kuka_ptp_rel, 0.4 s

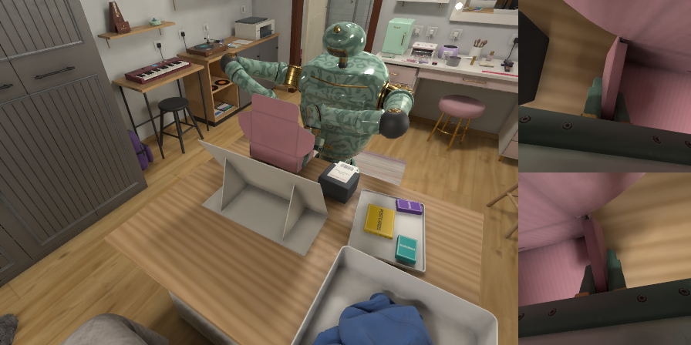R joints 131 53 -123 139 -142 82 -112, 478 -211 57, 47 0 -88, 0 -100 0, 9. L joints 114 15 -101 121 99 -105 141, 472 14 55, 46 1 -89, 0 -100 -1, 9. Torso joints 196. Base. Camera 1296 396 727, -63 -46 -62, -57 82 -2

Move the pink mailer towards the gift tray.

R: PTP_REL {A1 -3.68, A2 -0.75, A3 -1.24, A4 -1.47, A5 -2.32, A6 -1.67, A7 1.36}
R: GRIP(6.7)
L: PTP_REL {A1 -2.81, A2 -0.45, A3 -1.60, A4 -1.09, A5 -2.84, A6 1.04, A7 -0.36}
L: GRIP(6.6)
SET_base({forward -0.2, left -0.3, turn_left 0.03})
